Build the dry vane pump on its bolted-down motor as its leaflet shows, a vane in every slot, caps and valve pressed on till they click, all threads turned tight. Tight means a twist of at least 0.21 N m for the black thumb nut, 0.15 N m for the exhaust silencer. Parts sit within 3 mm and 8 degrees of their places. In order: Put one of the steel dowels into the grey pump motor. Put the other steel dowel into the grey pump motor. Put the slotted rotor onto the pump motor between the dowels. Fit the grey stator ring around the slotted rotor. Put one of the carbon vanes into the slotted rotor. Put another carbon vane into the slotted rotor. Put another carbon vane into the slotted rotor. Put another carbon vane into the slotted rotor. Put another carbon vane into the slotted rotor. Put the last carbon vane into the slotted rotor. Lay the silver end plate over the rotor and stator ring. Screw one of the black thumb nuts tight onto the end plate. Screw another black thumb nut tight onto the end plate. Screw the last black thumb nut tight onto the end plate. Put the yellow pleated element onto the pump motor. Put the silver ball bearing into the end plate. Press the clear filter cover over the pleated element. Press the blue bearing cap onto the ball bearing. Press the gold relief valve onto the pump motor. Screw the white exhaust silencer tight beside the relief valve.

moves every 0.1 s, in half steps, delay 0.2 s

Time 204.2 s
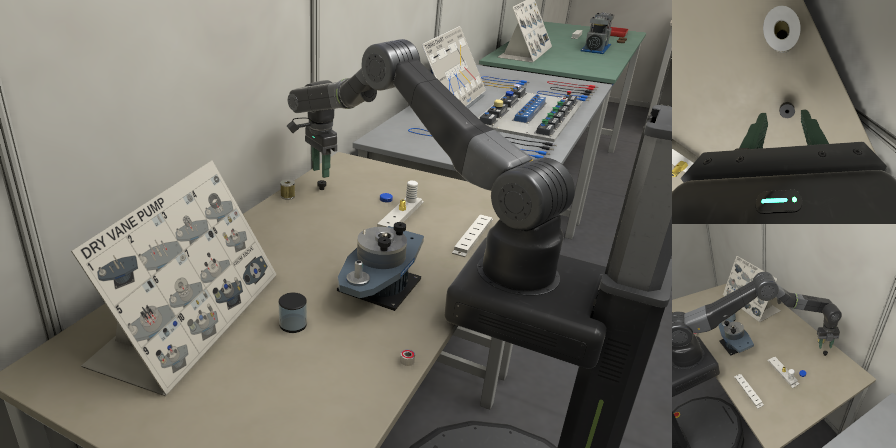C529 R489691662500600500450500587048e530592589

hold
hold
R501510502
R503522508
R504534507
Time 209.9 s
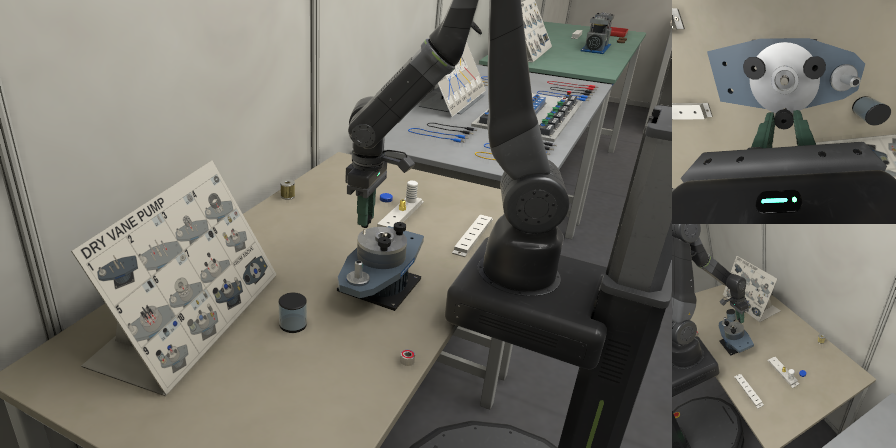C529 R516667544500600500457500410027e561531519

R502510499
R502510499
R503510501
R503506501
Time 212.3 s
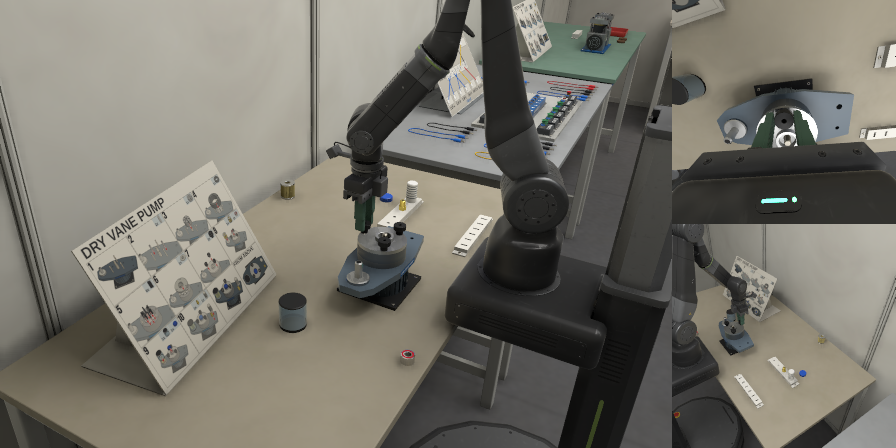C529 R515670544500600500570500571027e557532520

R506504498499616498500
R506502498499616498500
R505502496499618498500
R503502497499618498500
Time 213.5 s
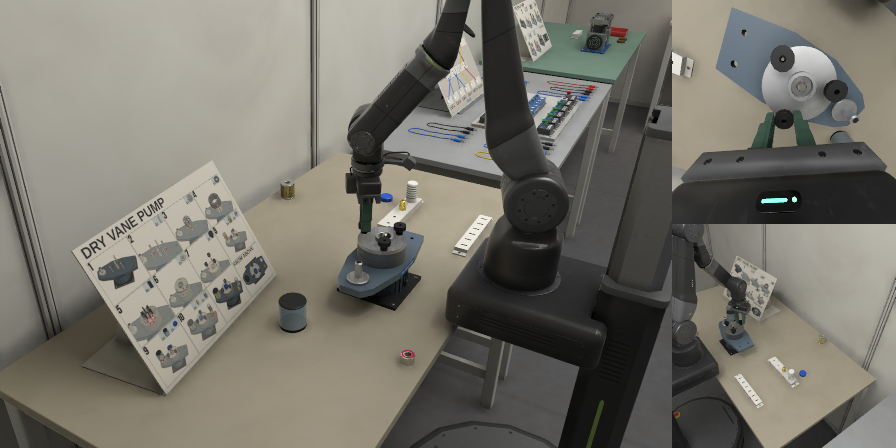C529 R516670544500600500505500400028e557532520

hold
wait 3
R500498500500454500500
R500498500500408500500
R502500499498394501500
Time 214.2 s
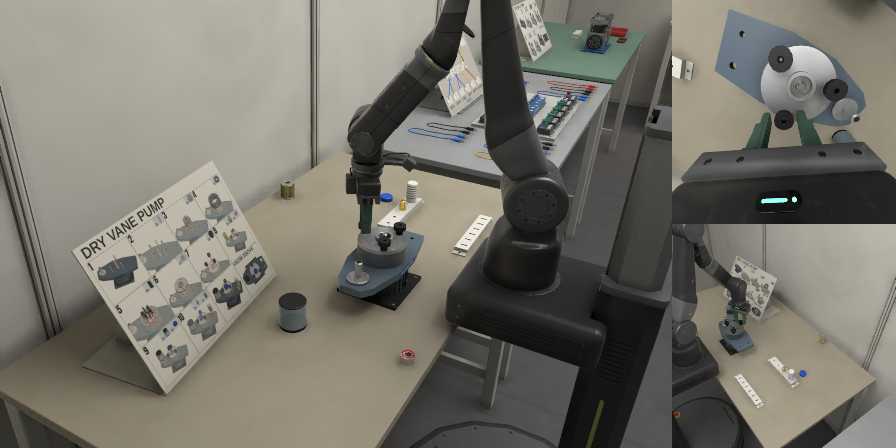C529 R516670544500600500509500400037e557532520

R502500499498394501500
R502498499500392500500
R500498500500392500500
R500500500500392500500
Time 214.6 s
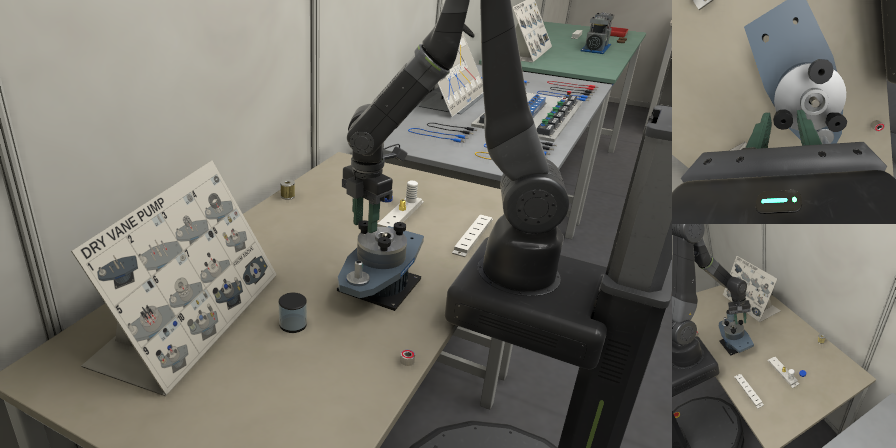C529 R516670544500600500578500438037e557532520

R503500501500392500500
R502498499500392500500
R502498499498392501500
R500498500498392501500
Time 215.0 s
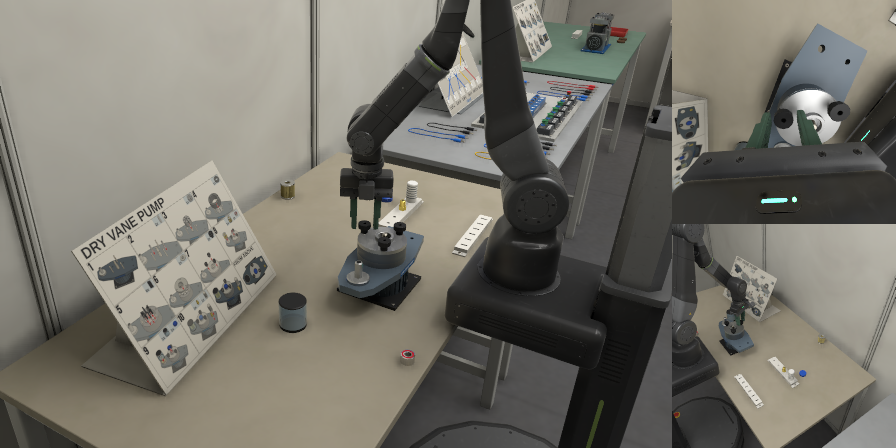C529 R516670544500600500599500517037e557532520

R500500500500394500500
R502500499500394500500
R502498499500392500500
R501498502500392500500
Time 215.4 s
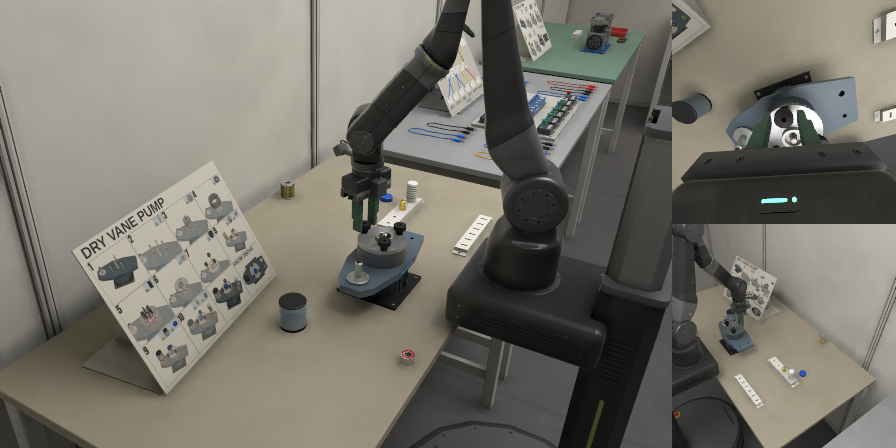C529 R516670544500600500563500578037e557532520

R501500502500392500500
R500500500500392500500
R502498499500392500500
R502498499498392501500
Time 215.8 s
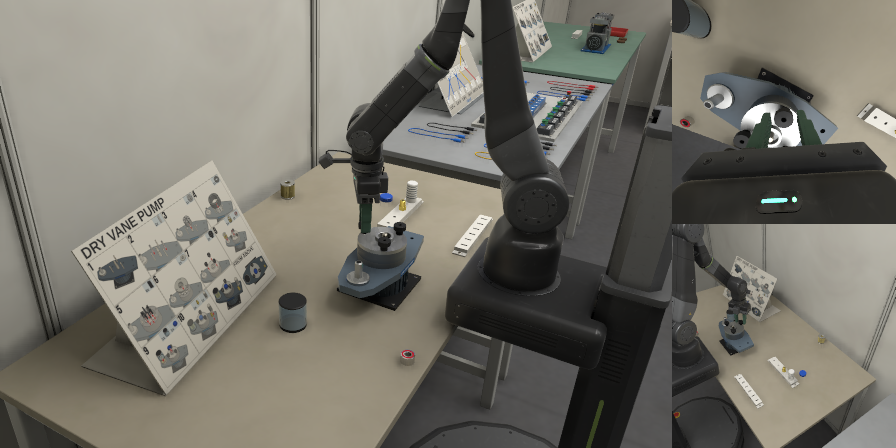C529 R516670544501600500475500597037e557532520

R502498499498392501500
R500500500501394502500
R500500500501394502500
R502498499500392500500
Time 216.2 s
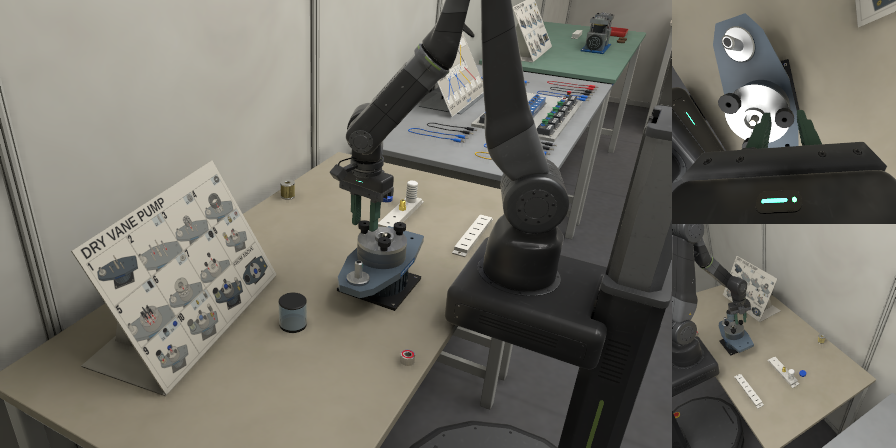C529 R516670544501600499411501546037e557532520

R503498501500392500500
R500498500500392500500
R500500500500392500500
R502500499498392501500
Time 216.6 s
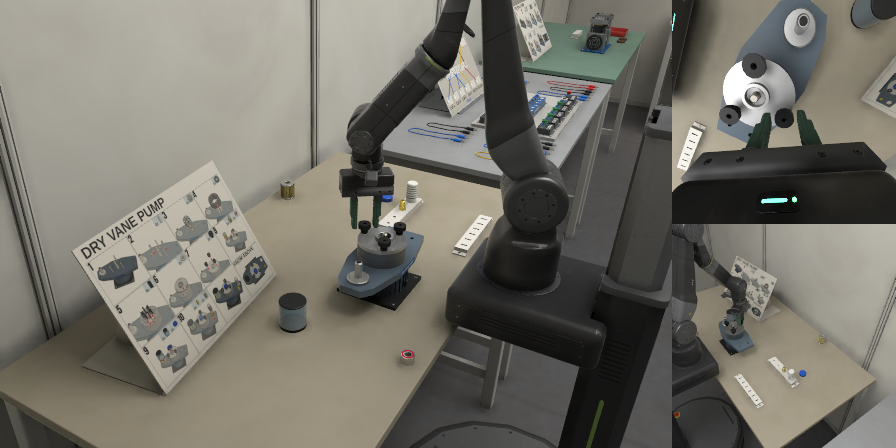C529 R516670544500600500406500466037e557532520

R502498499498400501479
R501498502500438500500
R500500500500476500500
R502500499
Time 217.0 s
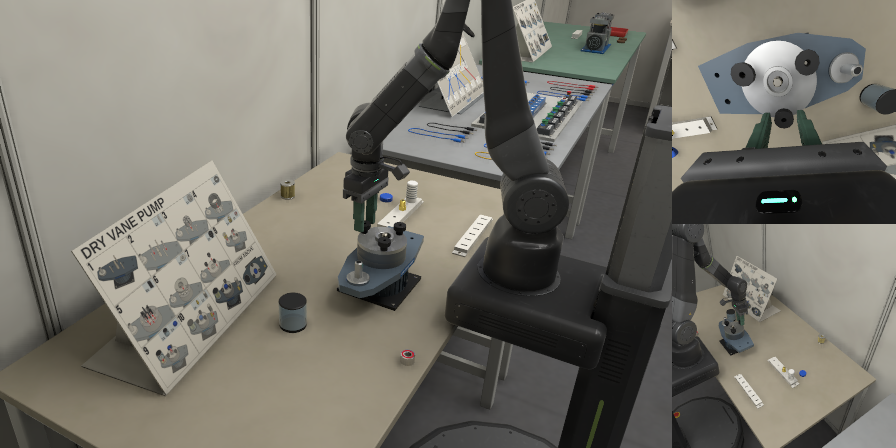C529 R516670544501600500455500411037e557532520

hold
hold
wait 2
R502500499500546500500
R502500499500592500500
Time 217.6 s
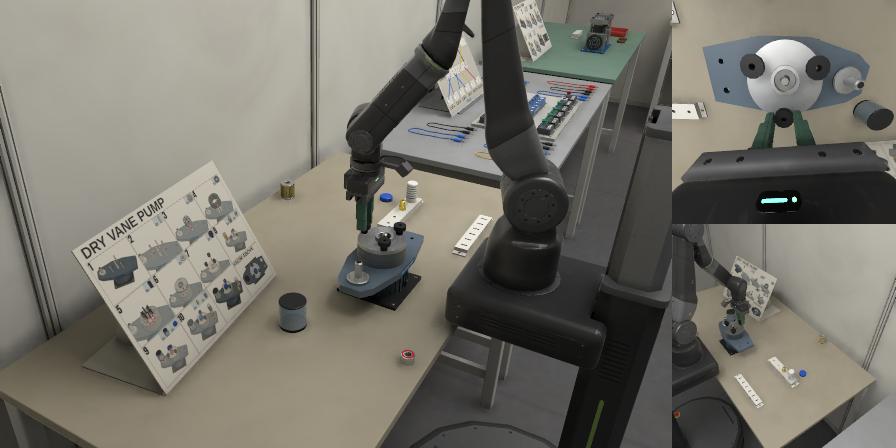C529 R515670544501600500460500408026e557532520

R502500499500606500500
R502500499500608500500
R502500499502608499500
R502500499502608499500
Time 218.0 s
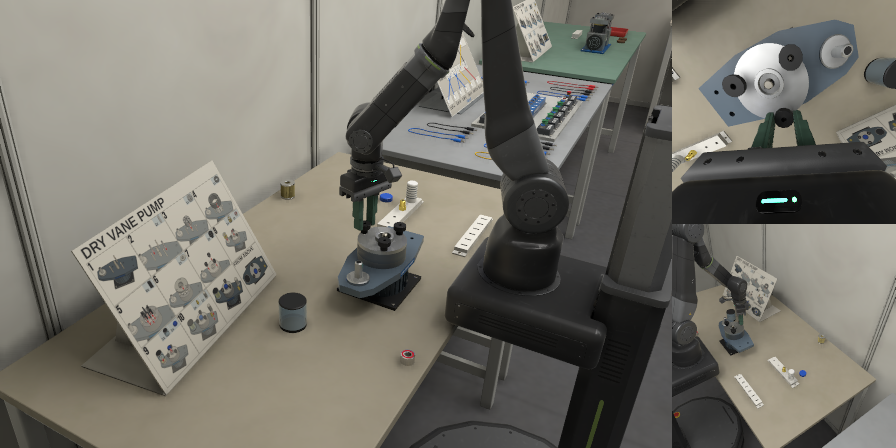C529 R515670544500600499412500452026e557532520

R502500499500608500500
R502500499500606500500
R502500499500606500500
R502500499500608500500
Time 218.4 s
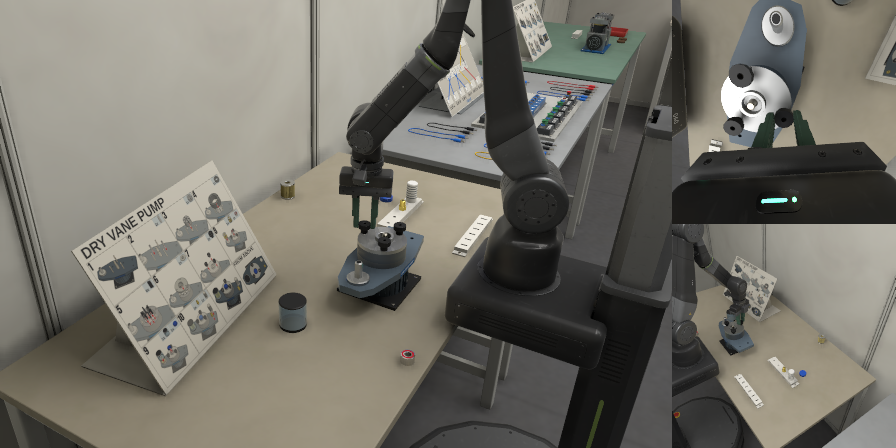C529 R516670544500600500403500523026e557532520

R502500499499608498500
R502500499499608498500
R502500499500608500500
R500500500500608500500
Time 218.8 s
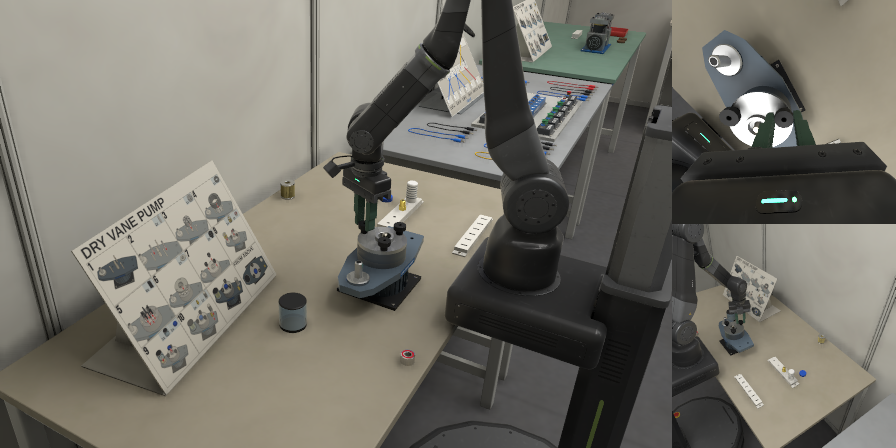C529 R516670544500600500460500592026e557532520

R500500500499608498500
R500500500500608500500
R500500500502608499500
R500500500500608500500
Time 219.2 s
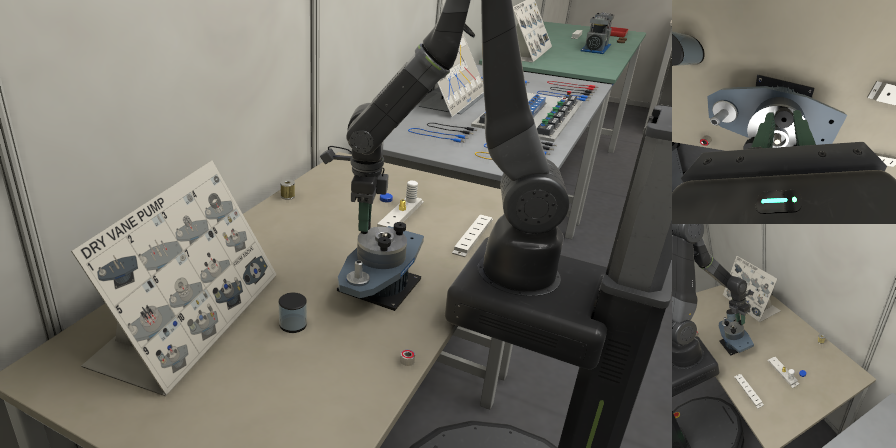C529 R516670544500600499541500591026e557532520

R500500500500608500500
R501500502502606499500
R503500501502606499500
R503500501500608500500
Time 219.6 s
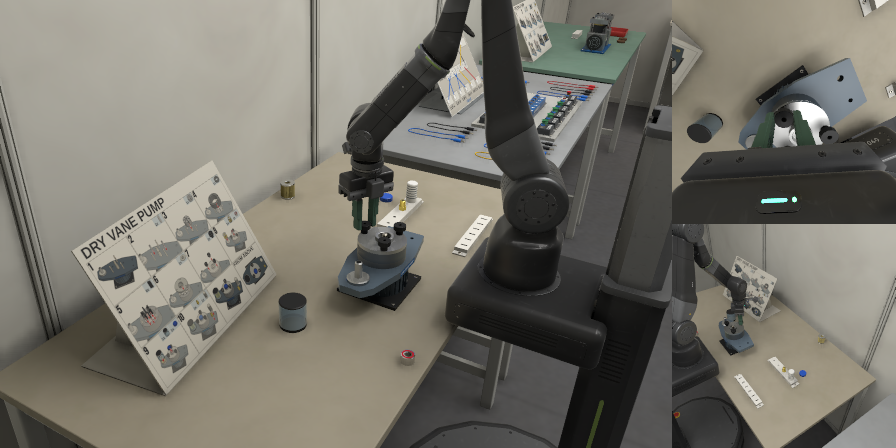C529 R516670544500600500595500532026e557532520

R503500501500608500500
R503500501499608498500
R503500501499608498500
R503500501501608497500
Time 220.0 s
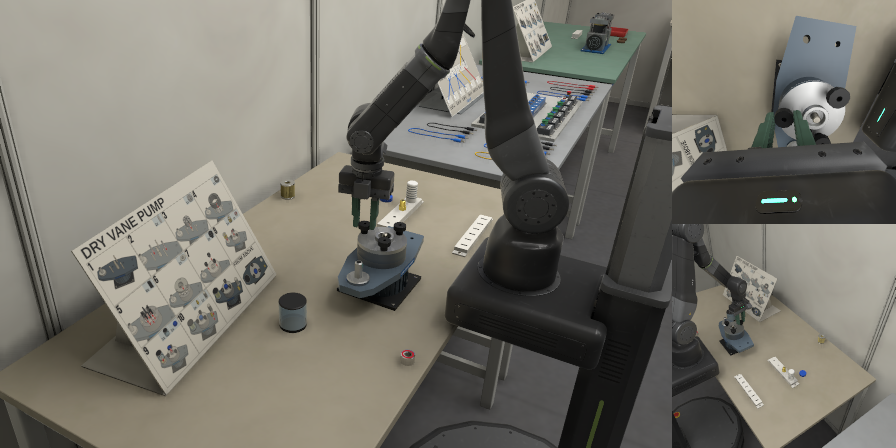C529 R515670544500600500588500452026e557532520

R502500499501608497500
R502500499500600500511
R502500499500564500500
R503500501500524500500
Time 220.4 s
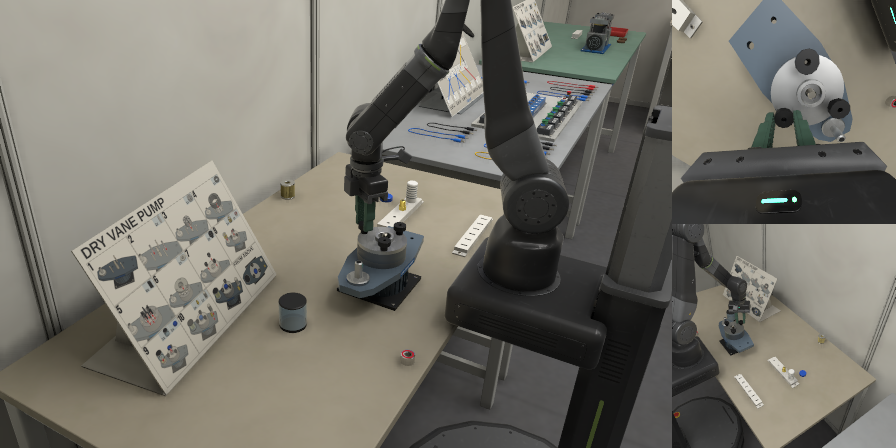C529 R515670544501600500524500403026e557532520

hold
hold
hold
hold
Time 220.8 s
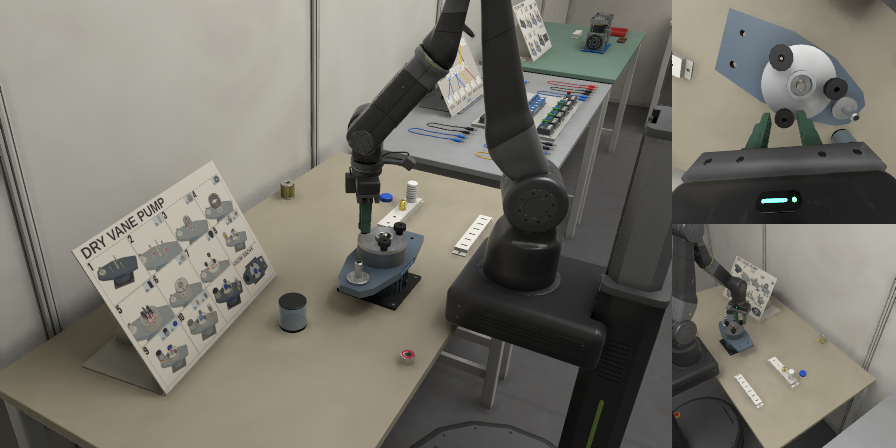C529 R516670544500600500505500400037e557532520

hold
R500500500500452500500
R500500500500402500500
R502498499500386500500
R502498499500384500500
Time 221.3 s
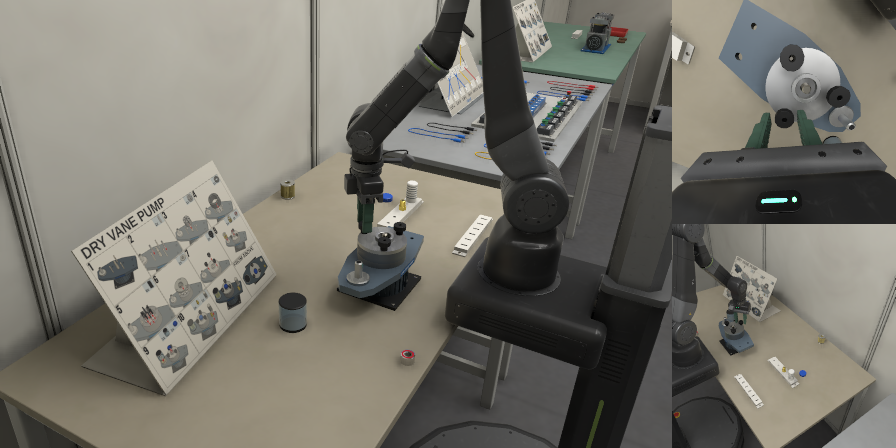C529 R515670544500600500540500409037e557532520

R502500499498384501500
R502500499498384501500
R500498500500384500500
R500498500500384500500
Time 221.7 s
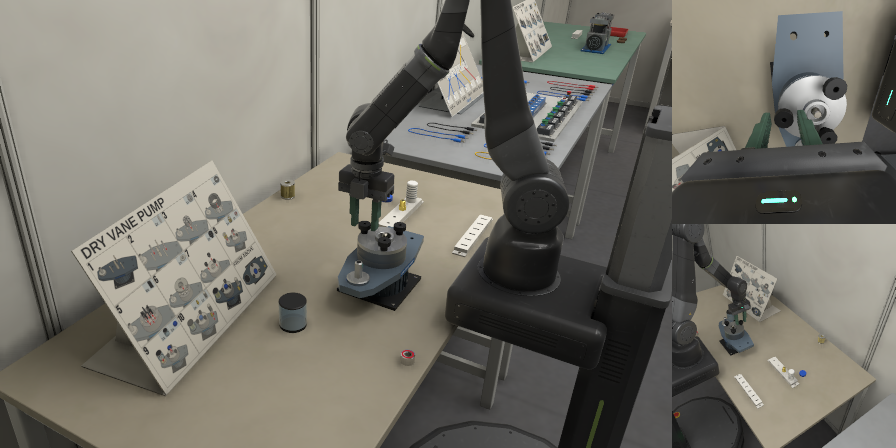C529 R516670544500600499597499474037e557532520

R502500499500384500500
R502500499498384501500
R502500499498384501500
R503500501500384500500
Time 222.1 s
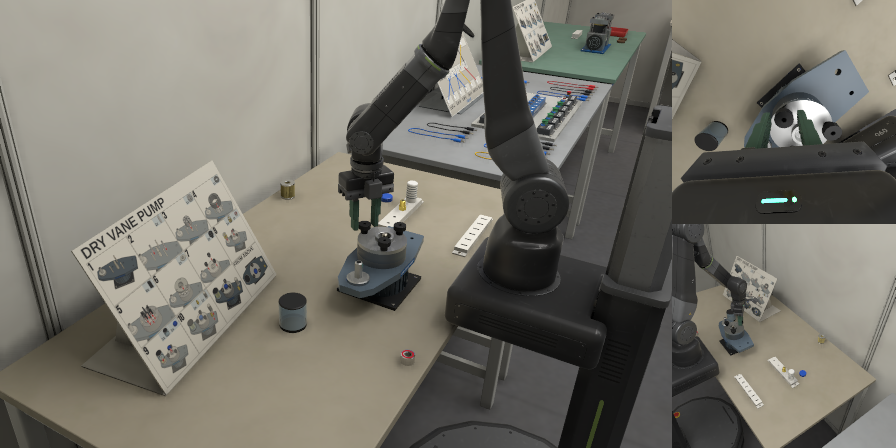C529 R516670544501600500581500559037e557532520

R503498501500384500500
R500498500500386500500
R500500500500386500500
R502500499498384501500
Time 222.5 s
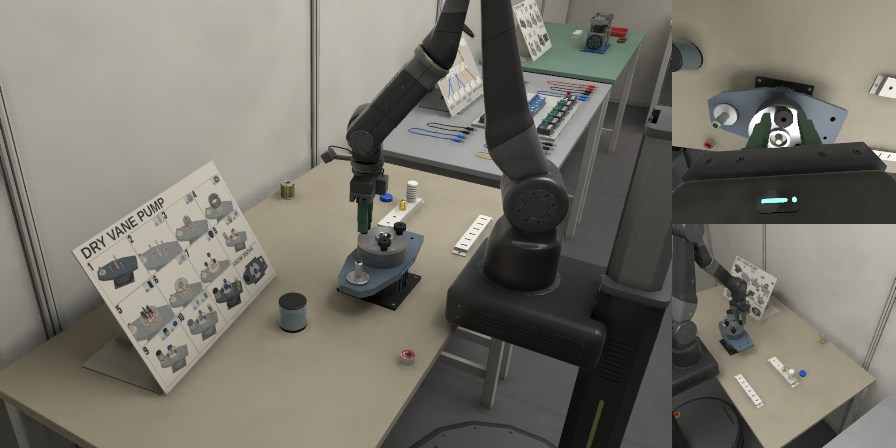C529 R516670544501600500505500600037e557532520

R502500499498384501500
R500498500501384502500
R500498500501384502500
R502500499500384500500
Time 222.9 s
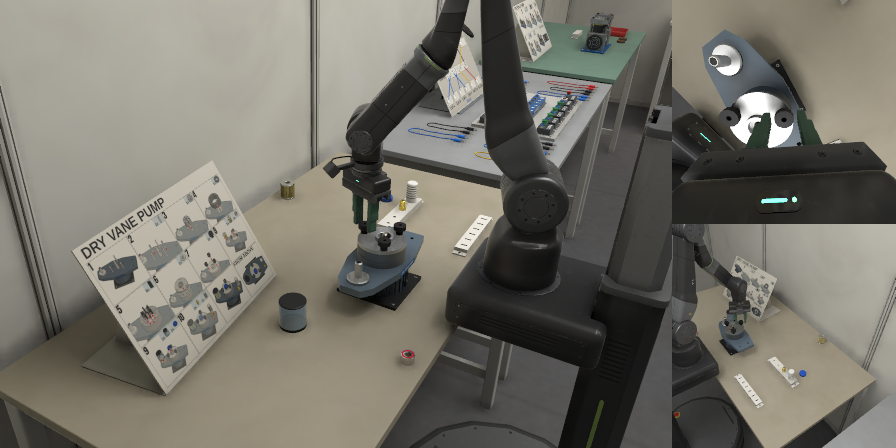C529 R515670544500600500425500566037e557532520

R502500499500384500500
R502500499500384500500
R503498501500384500500
R503498501498384501500
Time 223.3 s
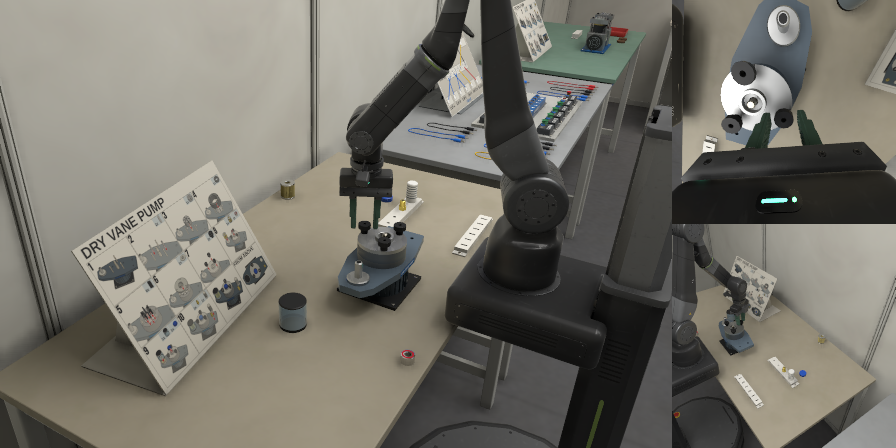C529 R516670544501600500401501483037e557532520

R500500500498384501500
R500500500500392500478
R500500500500432500500
R502498499500476500500
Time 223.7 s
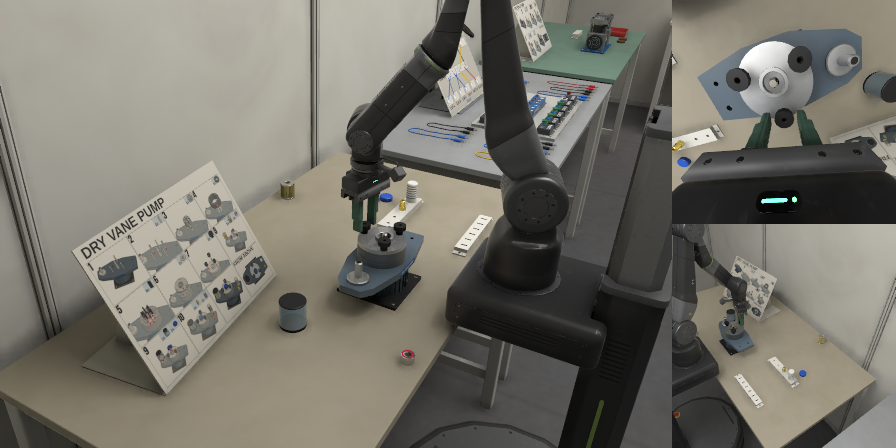C529 R515670544501600500449500414037e557532520

hold
hold
hold
hold
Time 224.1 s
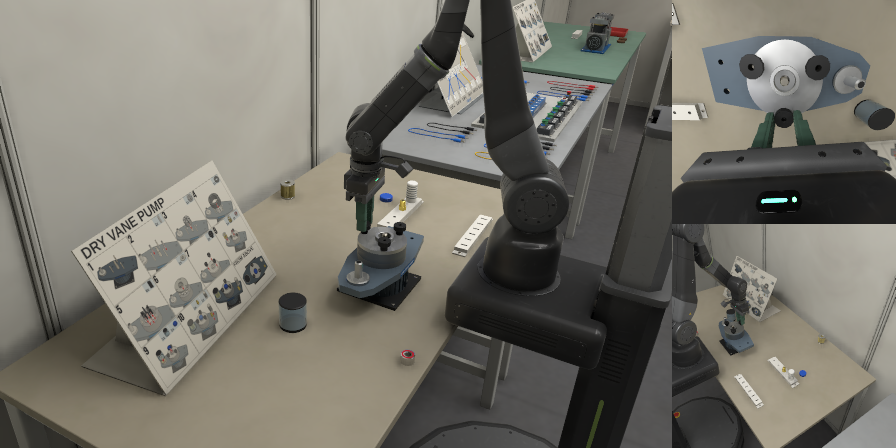C529 R515670544501600500459500409026e557532520

hold
R502500499501548502500
R502500499501598502500
R502500499500614500500
R502500499500616500500
R502500499500616500500
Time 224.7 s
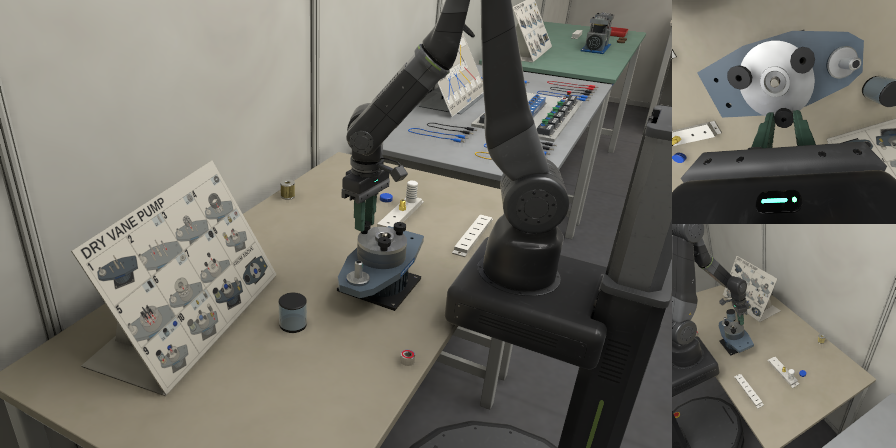C529 R516670544500600500429500430026e557532520

R502500499500616500500
R502500499500616500500
R502500499500616500500
R502500499500614500500
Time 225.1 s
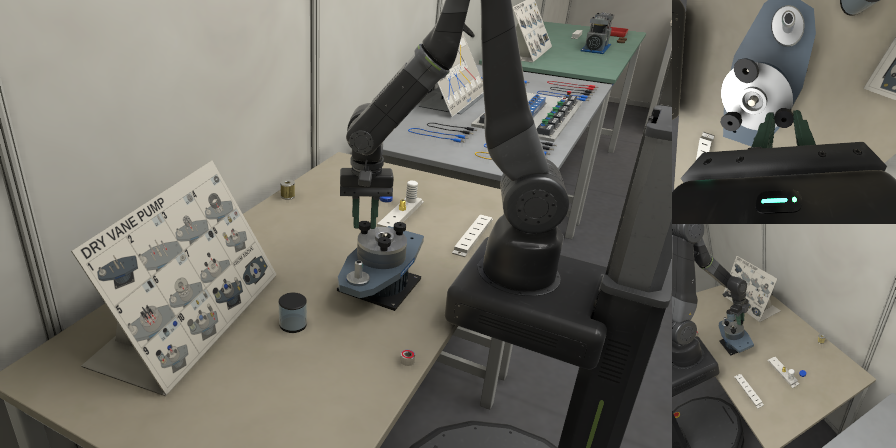C529 R516670544500600500403500522026e557532520

R502500499499614498500
R502500499499616498500
R502500499499616498500
R502500499499616498500
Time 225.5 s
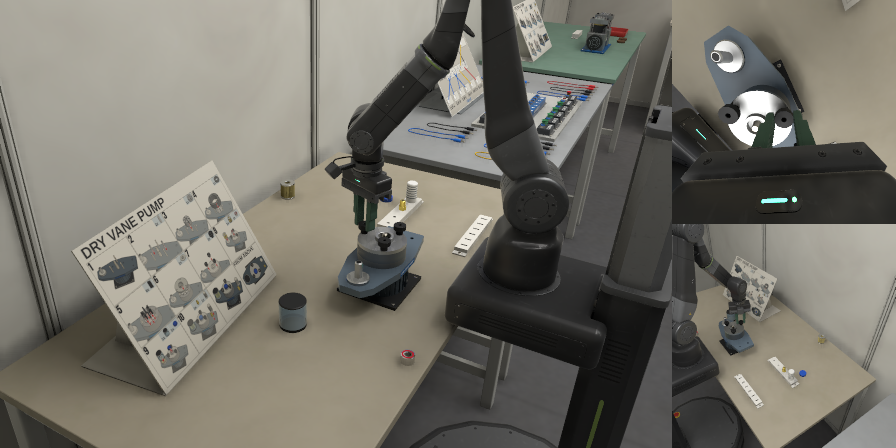C529 R516670544500600500446500584026e557532520

R502500499499616498500
R502500499500616500500
R502500499500616500500
R502500499500616500500
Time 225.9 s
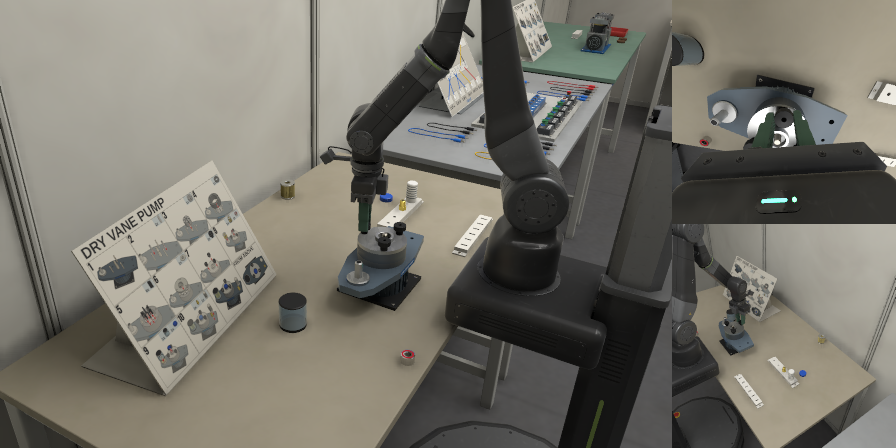C529 R516670544500600500542500591026e557532520

R502500499500616500500
R502500499499616498500
R502500499499616498500
R502500499501616497500
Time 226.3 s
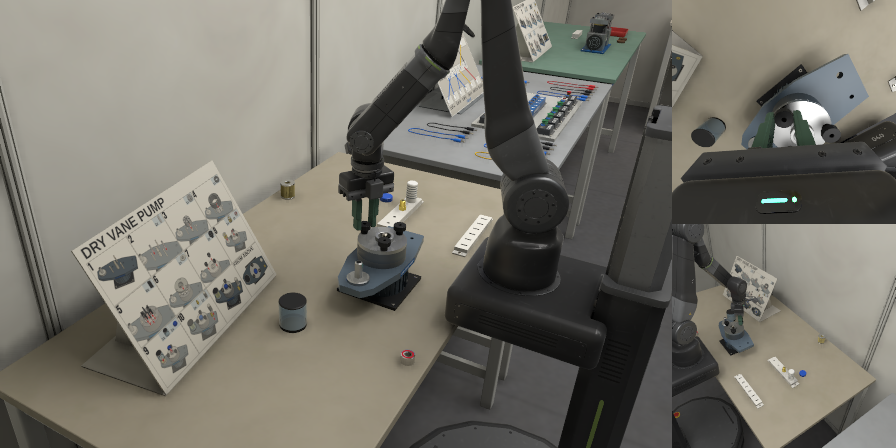C529 R516670544500600500597500524026e557532520

R503500501501614497500
R502500499500614500500
R502500499500616500500
R502500499500616500500
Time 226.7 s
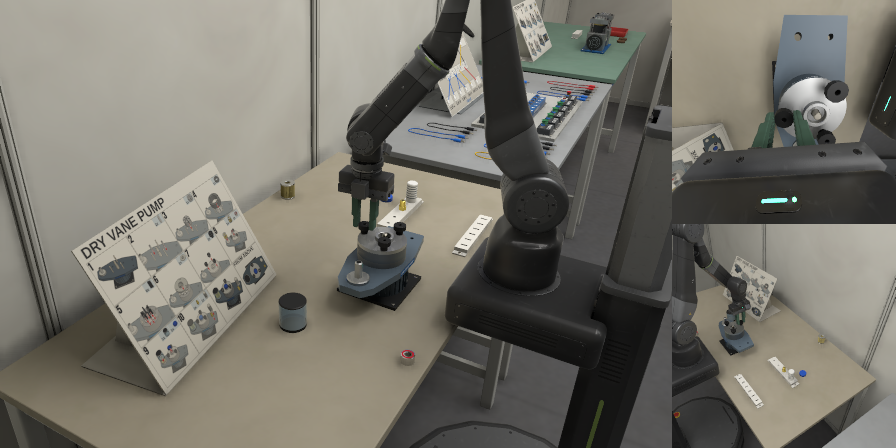C529 R515670544500600500586500449026e557532520

R502500499500608500511
R502500499500568500500
R502500499499526498500
hold
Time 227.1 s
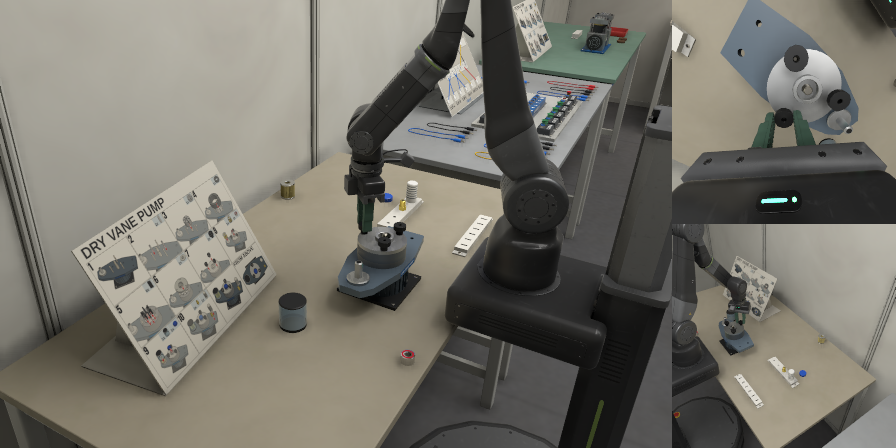C529 R515670544500600500511500401026e557532520

hold
hold
hold
R501500502501450502500
R501500502501402502500
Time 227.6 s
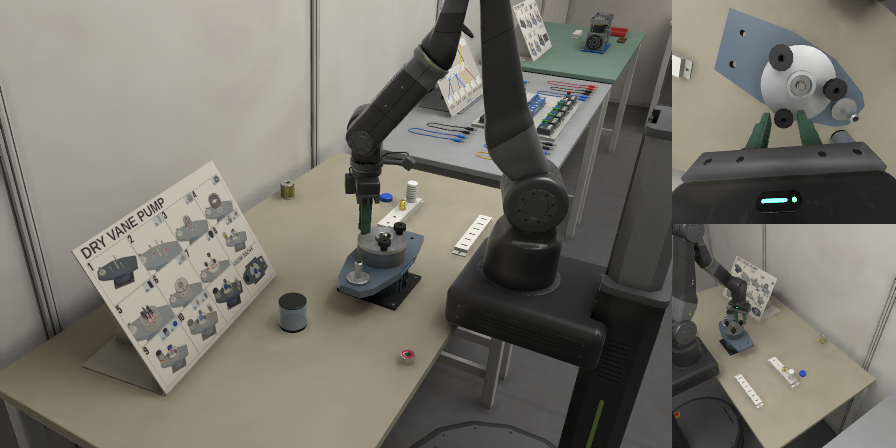C529 R516670544501600499505499400037e556532520

R502500499500386500500
R502500499500384500500
R502498499500384500500
R502498499498384501500
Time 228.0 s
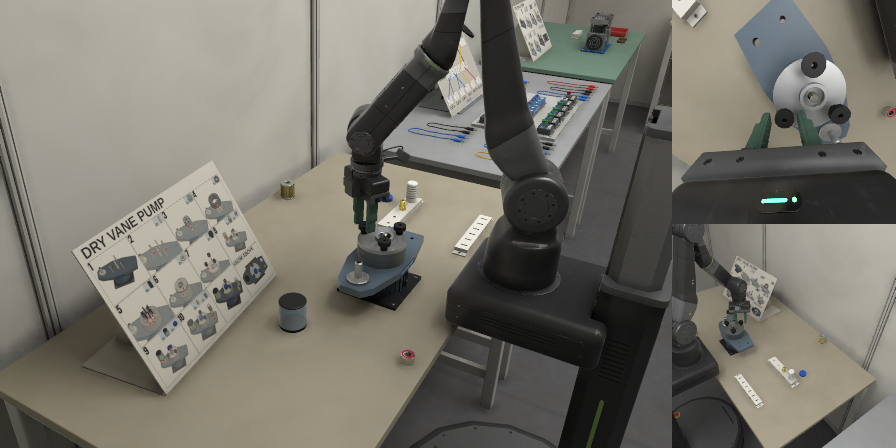C529 R516670544500600500560500420037e556532520

R502500499498384501500
R500500500500386500500
R500500500500386500500
R502500499500384500500
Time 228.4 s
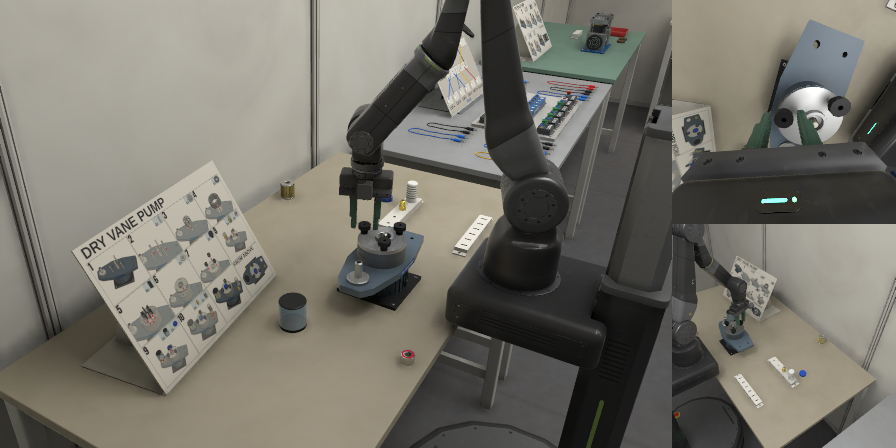C529 R516670544500600500600500508037e556532520

R503498501500384500500
R502498499500384500500
R502500499500384500500
R502500499500384500500
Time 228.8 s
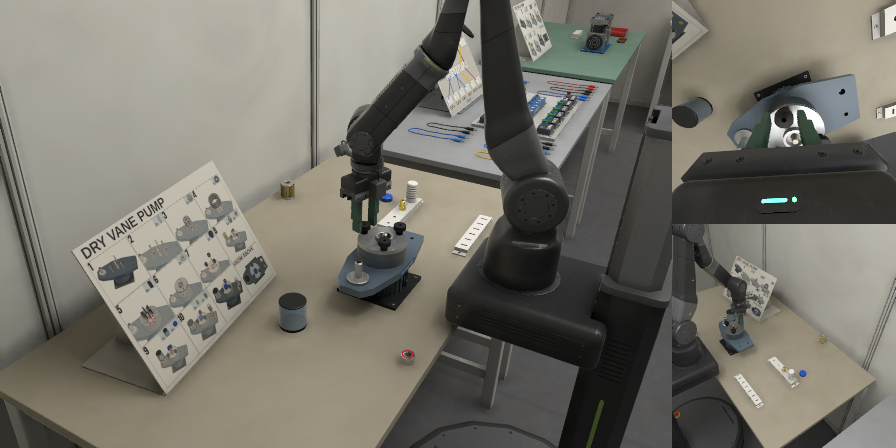C529 R516670544500600500565500576037e556532520

R500498500498384501500
R500498500498384501500
R503500501500386500500
R503500501500386500500
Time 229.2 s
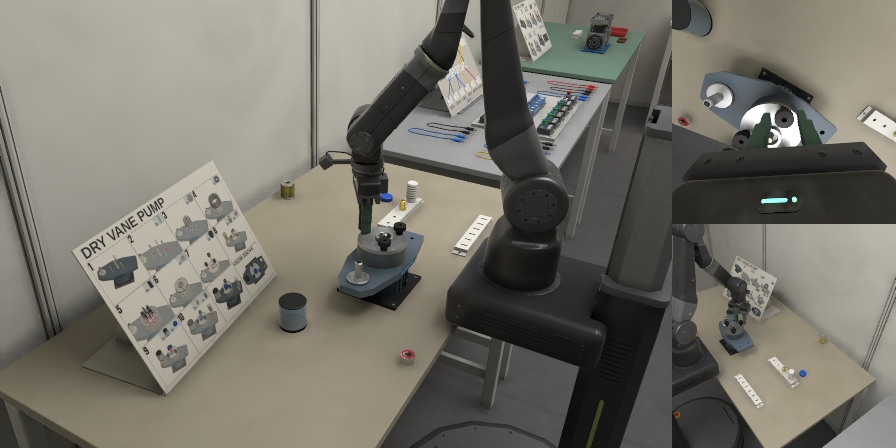C529 R515670544500600499482501598037e557532520

R502500499500384500500
R500500500501384502500
R500498500501384502500
R502498499500384500500
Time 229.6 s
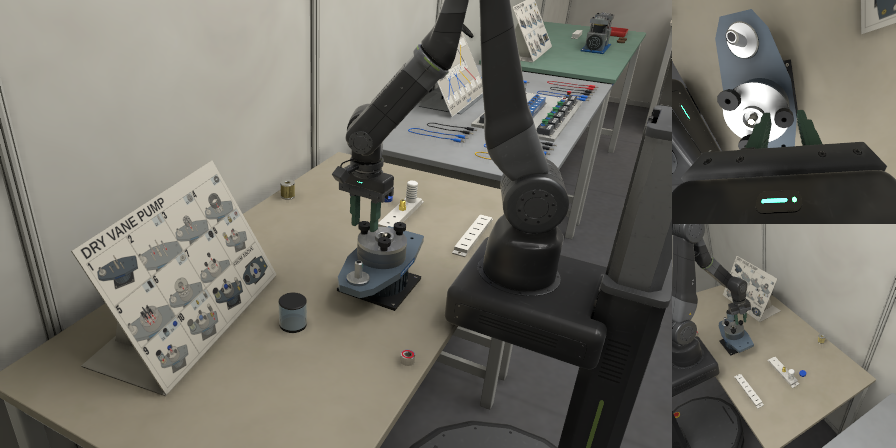C529 R516670544501600500412501548037e556532520

R502500499500384500500
R502500499498384501500
R502500499498386501500
R501498502500394500478
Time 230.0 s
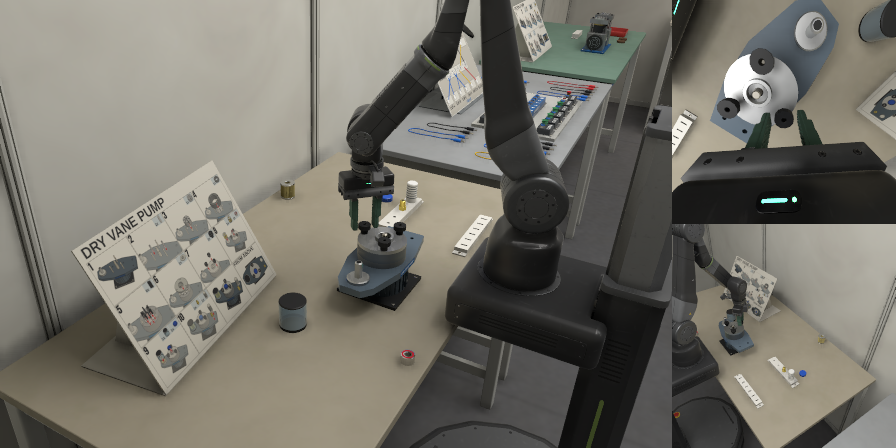C529 R516670544500600500413500451037e556532520

R501498502500432500500
R502500499500474500500
R502500499
hold
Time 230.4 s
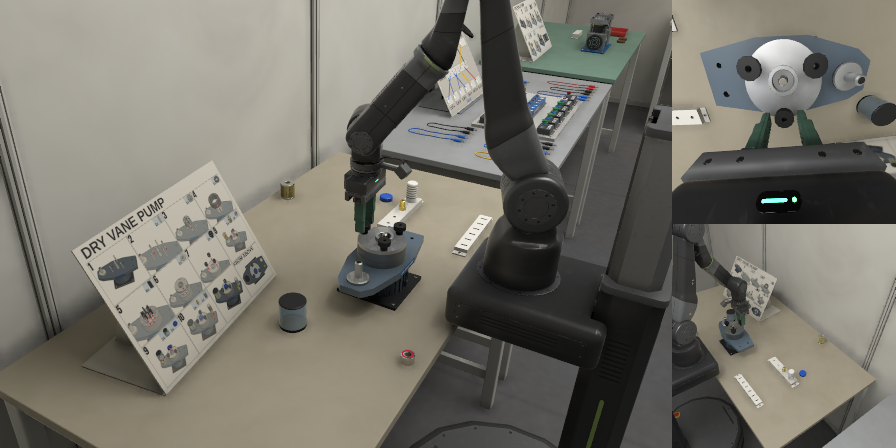C529 R516670544501600500459500409037e556532520

hold
hold
hold
R502498499500548500500
R502498499500598500500
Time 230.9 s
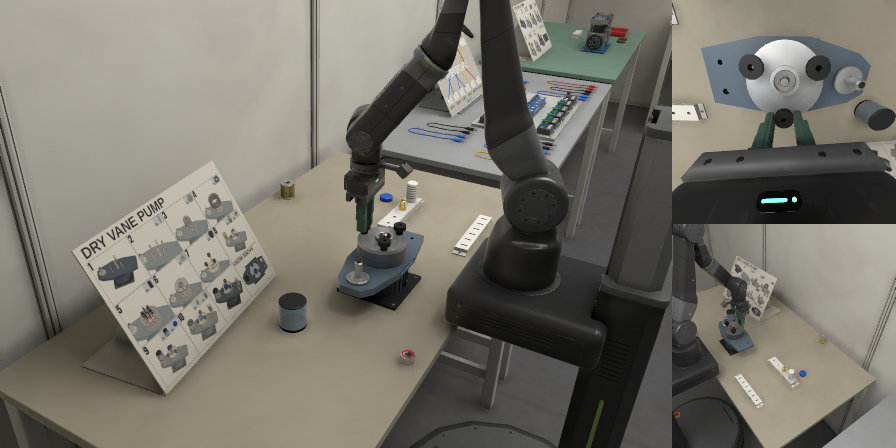C529 R516670544501600500459500409026e556532520

R502498499500614500500
R502498499500616500500
R502500499502616499500
R502500499502616499500
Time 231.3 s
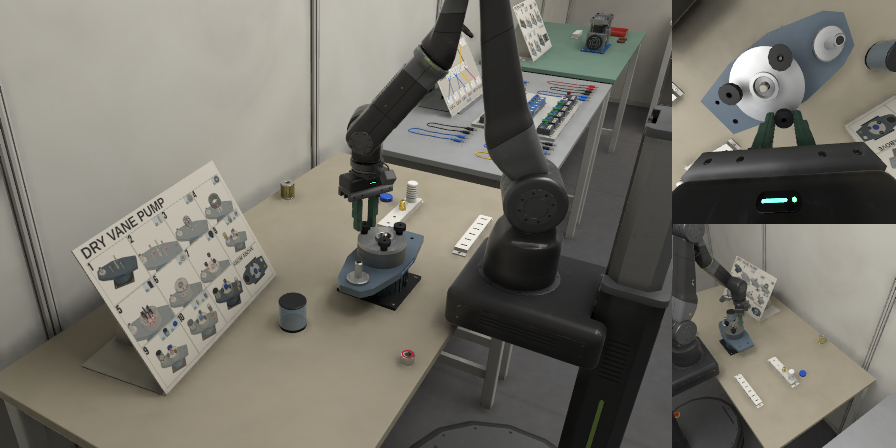C529 R516670544500600499406500467026e556532520

R503500501500616500500
R503500501500616500500
R502500499499616498500
R502500499499616498500
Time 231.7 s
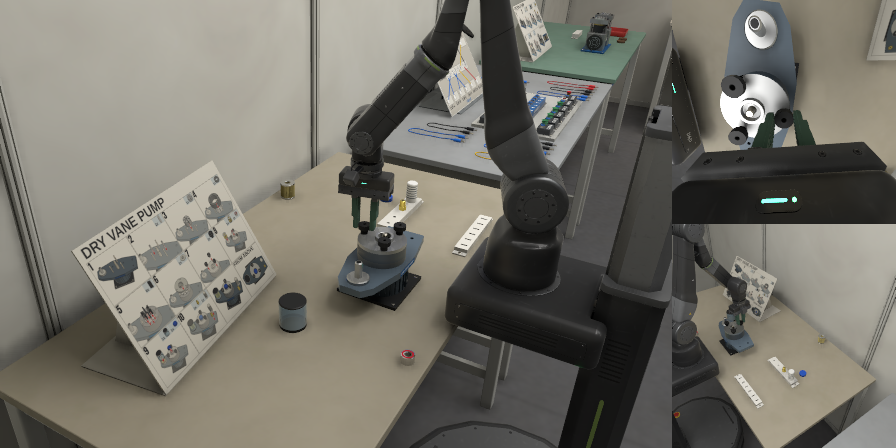C529 R515670544500600500415500553026e556532520

R502500499499616498500
R502500499499616498500
R502500499499616498500
R502500499499616498500
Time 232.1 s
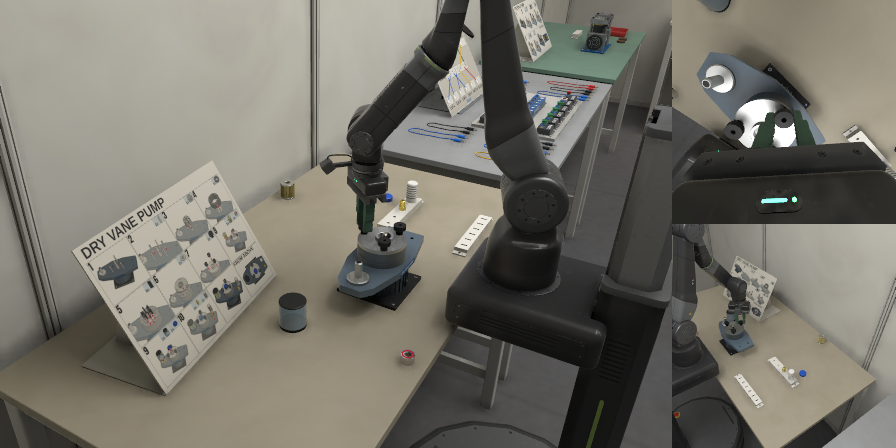C529 R515670544500600500477500597026e556532520

R502500499500616500500
R502500499500616500500
R502500499500616500500
R502500499500616500500
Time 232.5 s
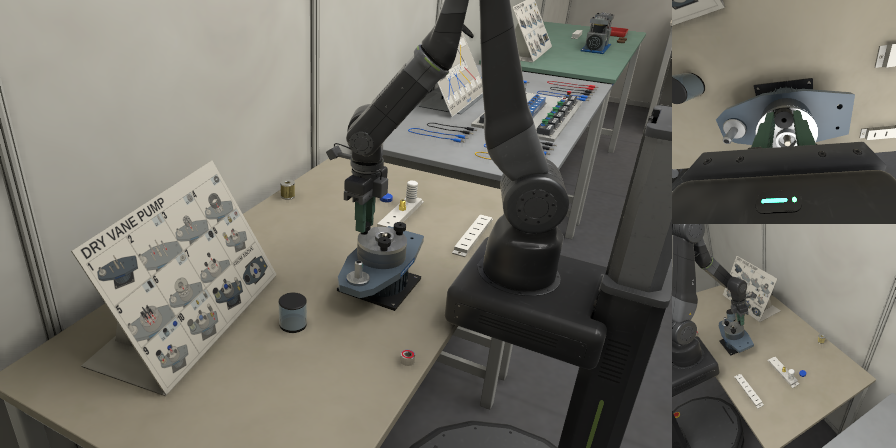C529 R515670544500600500562500579026e556532520

R502500499499616498500
R502500499499616498500
R502500499502616499500
R502500499502616499500
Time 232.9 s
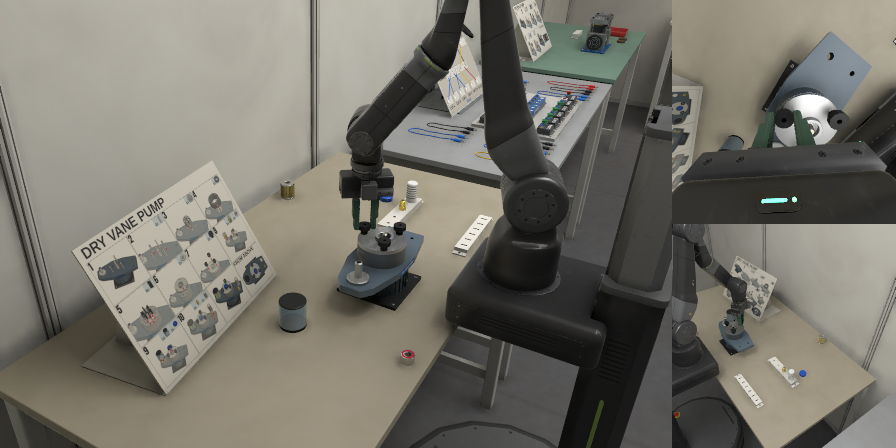C529 R516671544500600499600500490026e556532520

R502500499499616498500
R502500499500616500500
R502500499500614500500
R502500499500608500511
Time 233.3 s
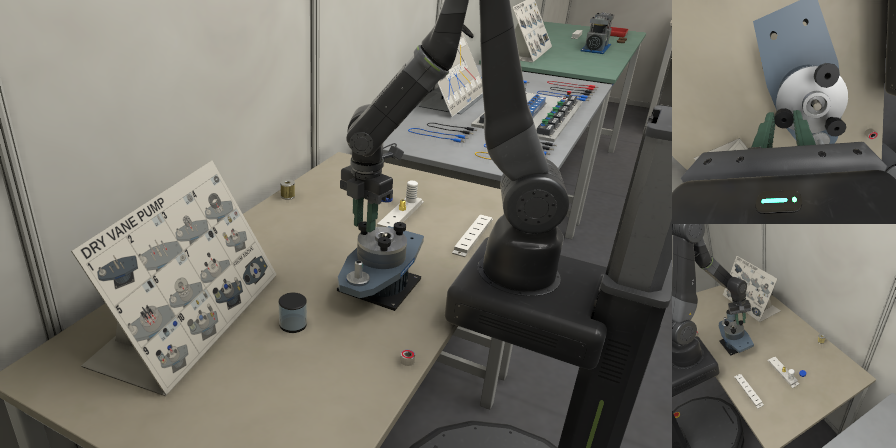C529 R516671544500600500555500416026e556532520

R502500499500568500500
R502500499500526500500
hold
hold
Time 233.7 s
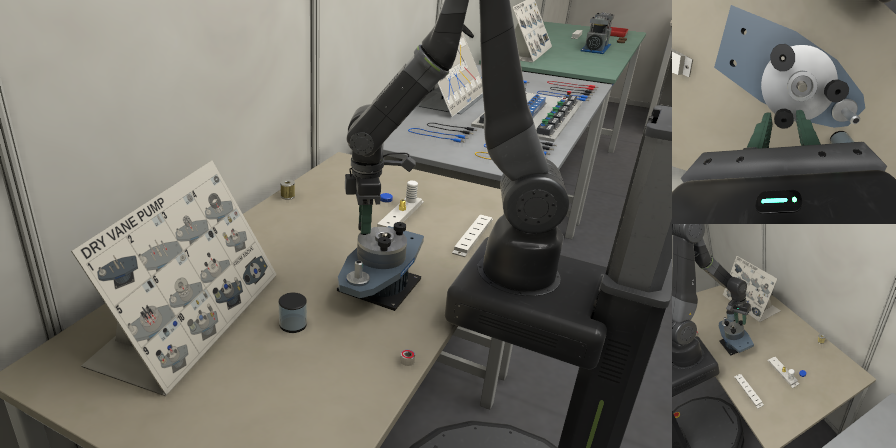C529 R516671544500600500505500400037e556532520

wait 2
R500498500500450500500
R500498500500402500500
R503500501500386500500
R503500501500386500500
